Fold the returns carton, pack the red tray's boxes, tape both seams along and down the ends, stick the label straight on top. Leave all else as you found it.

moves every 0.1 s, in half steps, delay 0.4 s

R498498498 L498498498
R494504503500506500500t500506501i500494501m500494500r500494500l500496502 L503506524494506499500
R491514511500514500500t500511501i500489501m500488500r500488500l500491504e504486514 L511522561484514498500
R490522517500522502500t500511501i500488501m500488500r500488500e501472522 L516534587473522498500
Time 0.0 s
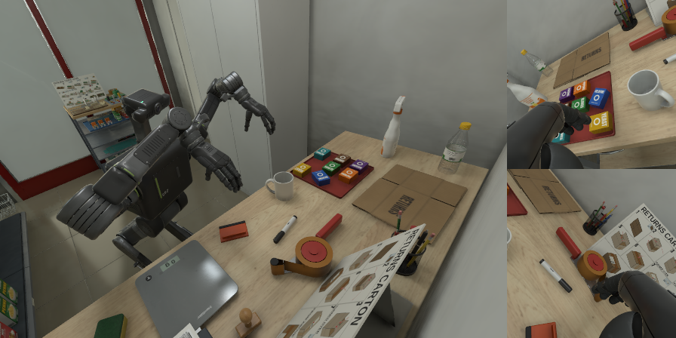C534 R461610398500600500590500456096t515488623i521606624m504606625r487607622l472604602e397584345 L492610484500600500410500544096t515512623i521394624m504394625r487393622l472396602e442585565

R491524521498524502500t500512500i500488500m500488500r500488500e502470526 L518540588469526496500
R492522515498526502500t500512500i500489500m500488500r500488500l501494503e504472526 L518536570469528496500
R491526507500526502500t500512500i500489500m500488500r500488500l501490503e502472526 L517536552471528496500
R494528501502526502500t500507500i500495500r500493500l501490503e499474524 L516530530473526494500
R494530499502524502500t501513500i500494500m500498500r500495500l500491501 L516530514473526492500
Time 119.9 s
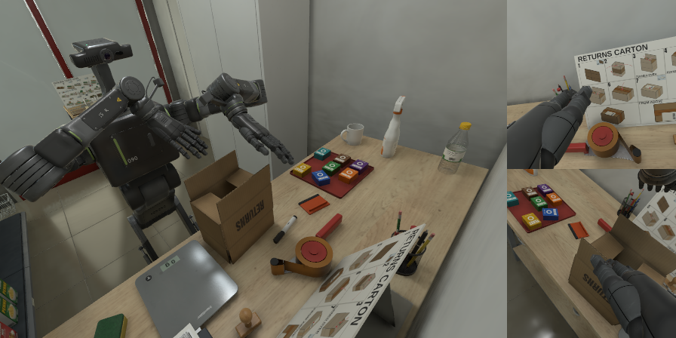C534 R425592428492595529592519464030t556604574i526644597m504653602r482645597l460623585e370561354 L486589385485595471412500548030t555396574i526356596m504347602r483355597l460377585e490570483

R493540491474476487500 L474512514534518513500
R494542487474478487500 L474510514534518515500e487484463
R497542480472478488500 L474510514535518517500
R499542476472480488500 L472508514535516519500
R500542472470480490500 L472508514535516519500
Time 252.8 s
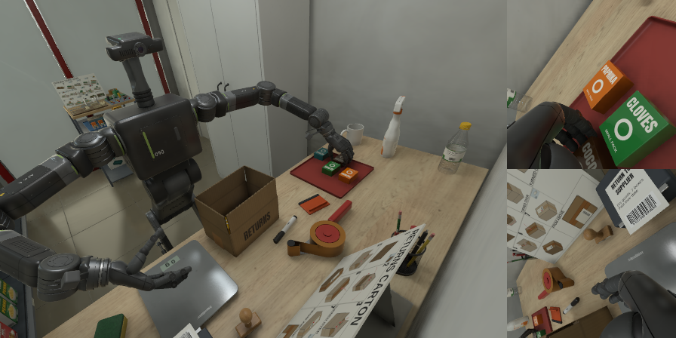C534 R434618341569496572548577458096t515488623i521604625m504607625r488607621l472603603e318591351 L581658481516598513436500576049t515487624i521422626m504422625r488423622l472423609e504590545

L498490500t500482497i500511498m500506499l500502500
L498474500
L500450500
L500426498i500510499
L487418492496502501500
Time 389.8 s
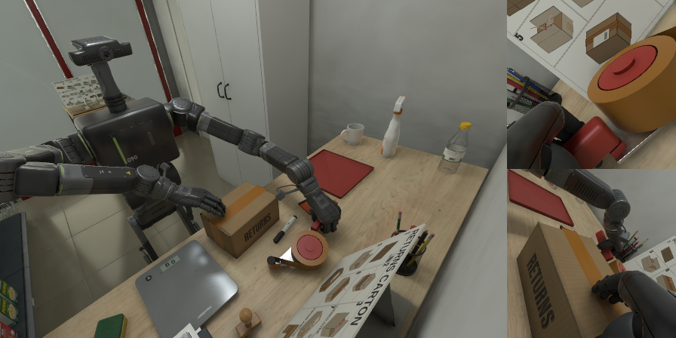C534 R443638393523597500597477501096t515488623i521606624m504606625r488607622l472604602e357556347 L540660382515599503450505587015t513492623i520461614m505463612r491477595l480466595e483616470

Lt501497501r500500496l502500495
Lr500501496l502500495
Lt501502501r501501495l502500495
Lt500505501i500505494m500499497r499496500l501496500
Lt500507500m500506491r497495501l502500495
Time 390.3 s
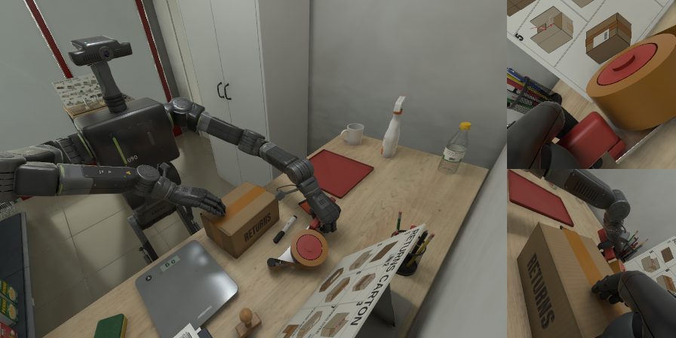C534 R443638393523597500597477501096t515488623i521606624m504606626r488607622l472604602e357556347 L540660382515599503450505587008t513486624i520462614m505463612r495482581l482473584e483616470

Lt499508500i499505494m500511487l503500493
Rm501497500 Lt499500499i499503494m500510487l504502491
Lt499502500i499502495m500505490
Lt498503499i500502495m500501493
Lt499505500i500501495m500500494
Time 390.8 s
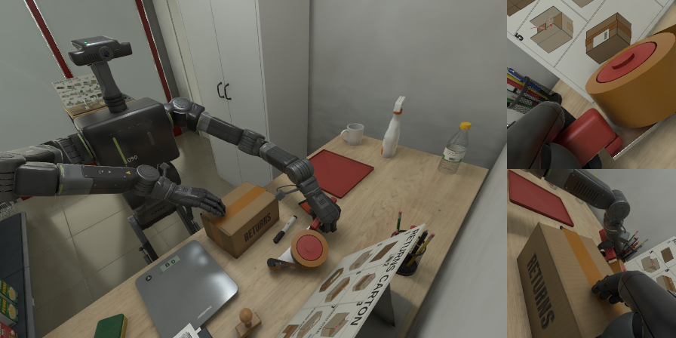C534 R443638393523597500597477501096t515488623i521606624m504606626r488607622l472604602e357556347 L540660382515599503450505587009t514491625i520467608m505469604r493478579l482472578e483616470

Li500501495m500500494
Li500501495m500500494
Li500501494m500499494
Li500501495m500499495
Rm500496502 Li500500495m500498495
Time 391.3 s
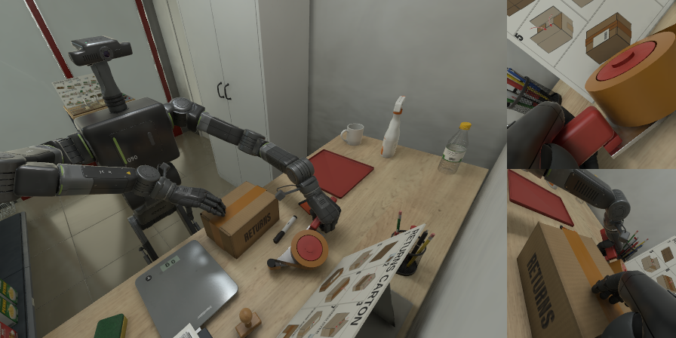C534 R443638393523597500597477501096t515488623i521606624m504607625r488607622l472604602e357556347 L540660382515599503450505587009t512496624i519470599m505474590r493477580l483473574e483616470

Li500500495m500498495
Li500500495m500498495
Li500500495m500498495
Li500499495m500498495
Li500499495m500498495
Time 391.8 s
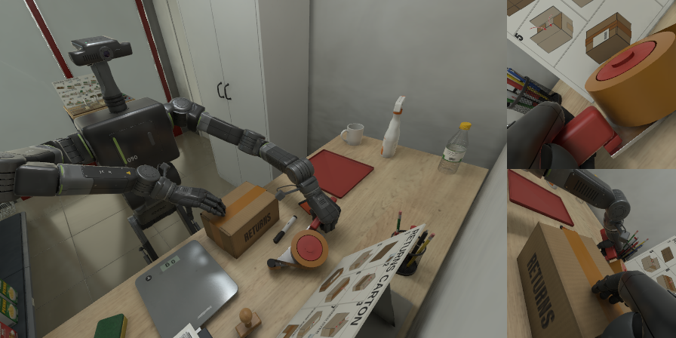C534 R443638393523597500597477501096t515488623i521606624m504607625r488607622l472604602e357556347 L540660382515599503450505587010t512496625i519471590m505472581r493477580l483473574e483616470

Rm501496501 Li500499495m501498494
L498494498i500499495m501498494
Li500499495m501499494
Li500498495
hold
Lt493499499i500498495
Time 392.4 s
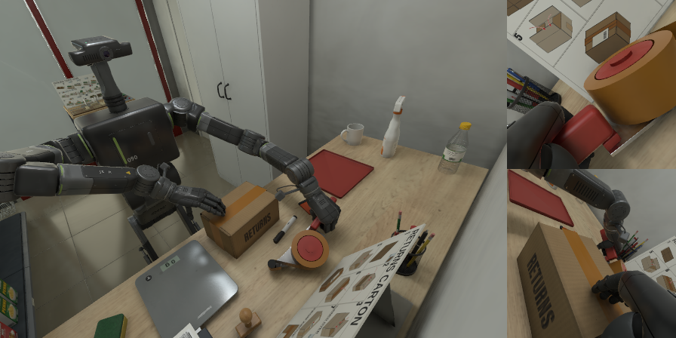C534 R443638393523597500597477501096t515488623i521606624m504606625r488607622l472604602e357556347 L540661382515599503450504587012t512496625i519469580m506469577r493477580l483473574e483616470

Li500498495
Lt495499499i500499494
Lt500493499i500499494m499498494r499497496l500498497
Rm500497501 Lt504478500r499498496l500499496
Lt505468500r499498495
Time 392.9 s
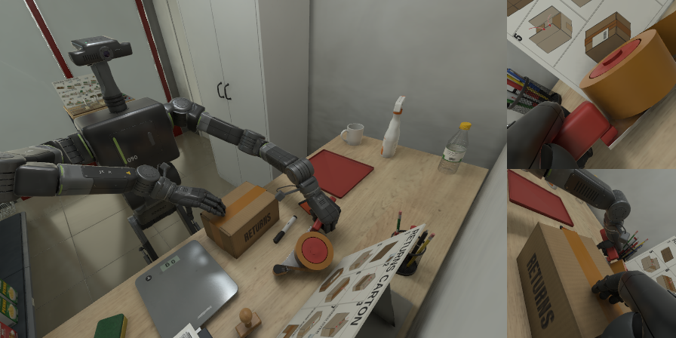C534 R443638393523597500597477501096t515488623i521606624m504606625r488607622l472604602e357556347 L540660382515599504450504587013t507495624i519467577m506468576r493477580l484473573e483616470

Lt507463495r499498495
Lt508461488r499498495
Lt506460481r499498495
Lt503463476r499498494
Lt504466473r499498494
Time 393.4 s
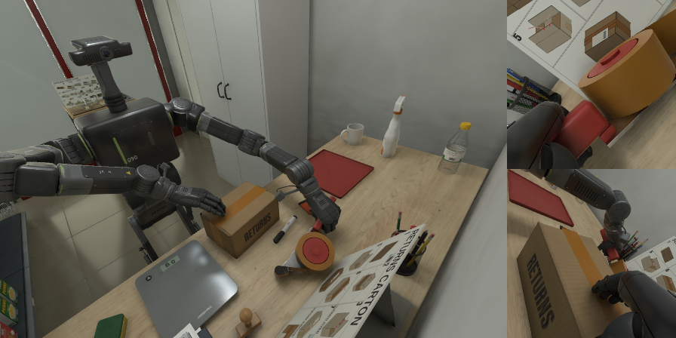C534 R443638393523597500597477501096t515488623i521606624m504606625r488607622l472604602e357556347 L540660382515599504450504587000t510470624i519466576m505467576r492475576l482472572e483616469

Lt505470473m500502494r499498494
Lt505472475r499499493l503500498
Lr499499492
hold
hold
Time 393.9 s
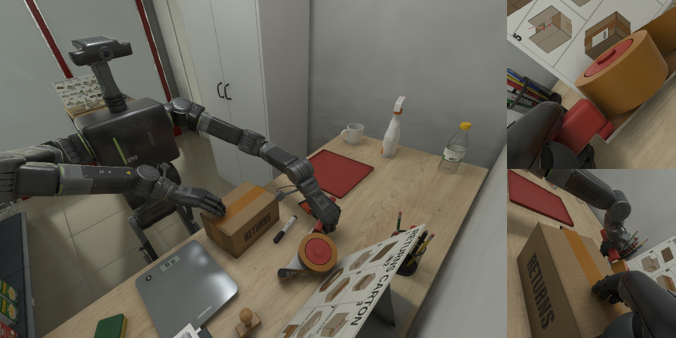C534 R443638393523597500597477501096t515488623i521606624m504606625r488607622l472604602e357556347 L540660382515599504450504587000t514444608i519465576m505465576r492472572l482472572e483616469

Lt505475479
Lt504475477
hold
Lt504475476
Lt504475476
Lt504475475
hold
Rm501497501 L498492500
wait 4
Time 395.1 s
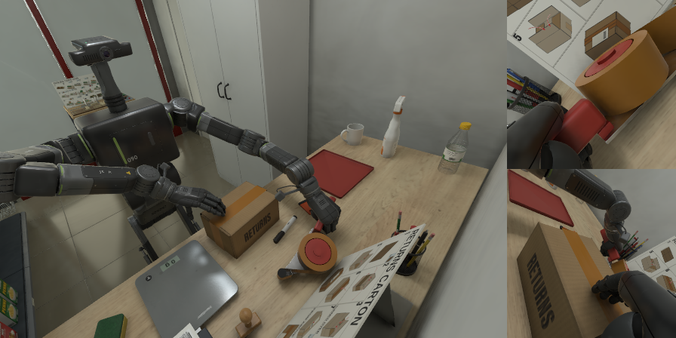C534 R443638393523597500597477501096t515488623i521606624m504606625r488607622l472604602e357556347 L540660382515599504450504587000t512442604i520464576m505465575r492472572l482472572e483616469

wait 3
Lt505475475
Rm500497501 L506474511494506499500e511490523
L520438528487518492500
R496508503 L533404546480526487500
L534390556475530483500
L533390562473530483500
L531396564473528482500
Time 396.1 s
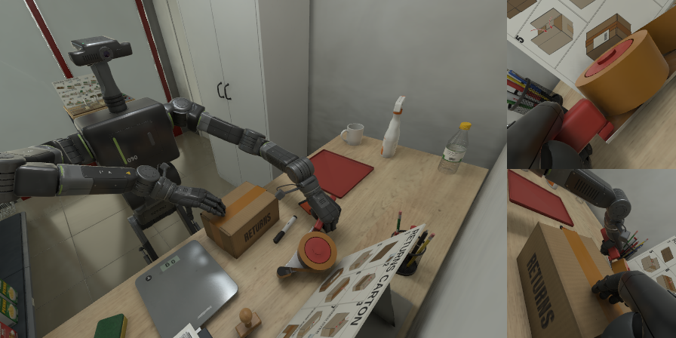C534 R443638392523597500597477501096t515488623i521606624m504607625r488607622l472604602e357556347 L542656384518598501454507589000t512442603i520464576m505465575r492472572l482472572e485615473

L527404567473526480500
L522410572473524478500
Rm501497501 L516416574473522478500
L512422573471520478500
L508430574470520476500
